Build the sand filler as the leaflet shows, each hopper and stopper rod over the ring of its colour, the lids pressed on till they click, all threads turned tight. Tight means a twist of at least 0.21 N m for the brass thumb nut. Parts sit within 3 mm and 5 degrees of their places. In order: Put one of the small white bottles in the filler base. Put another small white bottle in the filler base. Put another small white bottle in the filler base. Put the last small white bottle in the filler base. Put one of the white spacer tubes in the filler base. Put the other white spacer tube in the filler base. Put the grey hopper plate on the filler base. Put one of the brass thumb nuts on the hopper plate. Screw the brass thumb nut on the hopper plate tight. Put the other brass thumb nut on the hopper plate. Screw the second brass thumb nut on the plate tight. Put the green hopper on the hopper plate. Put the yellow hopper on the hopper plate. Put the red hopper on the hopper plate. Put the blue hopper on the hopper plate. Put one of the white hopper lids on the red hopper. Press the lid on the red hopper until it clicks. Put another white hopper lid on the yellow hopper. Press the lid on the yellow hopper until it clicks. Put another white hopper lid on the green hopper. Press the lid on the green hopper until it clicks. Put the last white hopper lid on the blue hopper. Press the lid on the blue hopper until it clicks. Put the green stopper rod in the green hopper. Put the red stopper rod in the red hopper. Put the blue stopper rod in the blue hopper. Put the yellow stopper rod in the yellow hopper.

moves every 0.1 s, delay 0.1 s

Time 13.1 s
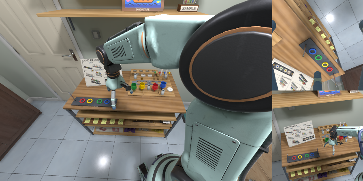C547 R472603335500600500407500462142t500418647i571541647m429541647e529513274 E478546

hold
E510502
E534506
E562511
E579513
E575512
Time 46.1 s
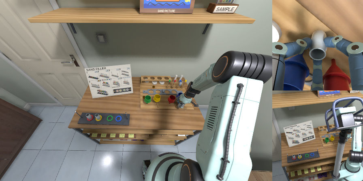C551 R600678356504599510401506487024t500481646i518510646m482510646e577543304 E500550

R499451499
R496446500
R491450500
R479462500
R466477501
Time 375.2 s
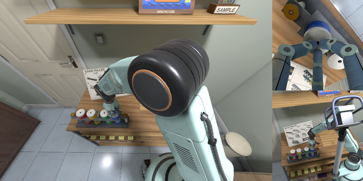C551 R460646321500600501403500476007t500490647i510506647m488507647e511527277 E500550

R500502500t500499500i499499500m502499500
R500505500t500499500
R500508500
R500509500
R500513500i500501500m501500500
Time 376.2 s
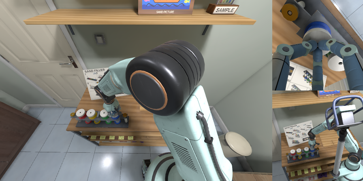C551 R460648322499600502403499476003t500491645i508505645m492505645e510528278 E500550

Rt500518490i476486483m523487483
Rt500518490i476485482m523487482
Rt500517489i476485481m523487481
R500512502t500517490
R500506502t500516490i476486482m522487482
R500498502
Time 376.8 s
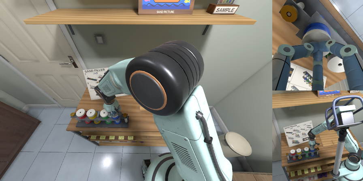C551 R460648321499600501403500476000t500495643i506504643m495504643e510528278 E500550

R500490501
R500488500t500498501i500499500m501499500
R500493499t500506497i490494494m510494494
Rt500495502i503502502m497502502
Rt500503499i494497497m506497497
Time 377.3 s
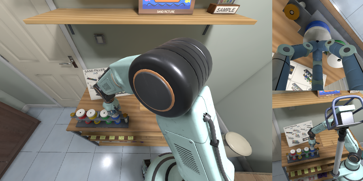C551 R460644321500600501403500476000t500492644i506503644m494503645e512526277 E500550

Rt500510495i486492491m514492491
R502496501t500513493i483490488m517490488
R504488503t500497502i503502502m498502502
R510487508t500495502i505503502m496503502
R520493514t500491502i508505502m492505502
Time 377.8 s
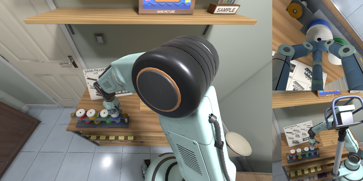C551 R462641322499600501403500476000t500491646i507504645m493503646e513525276 E500550

R531500522501499499500t500489501i510506501m489506501
R541503530t500490500i509506500m490506500
R546505534501499499500t500494500
R549505536501499499500
R550505537501499499500
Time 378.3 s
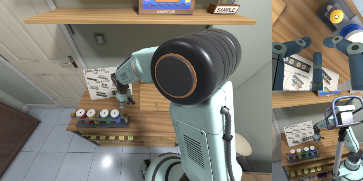C551 R482642337500600502403501474026t500478647i518511646m482510646e521524280 E500550

R548505536501499499500
R549506536502499499500
R549505536502499499500
R549505537501499498500
R548505536501499498500
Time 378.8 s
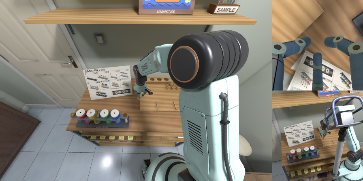C551 R509644357501600504404502472028t500478647i519511646m481511646e532526289 E500550

R548505536502498499500
R550505537
R549506536501499499500
R550506537502499498500
R549505536
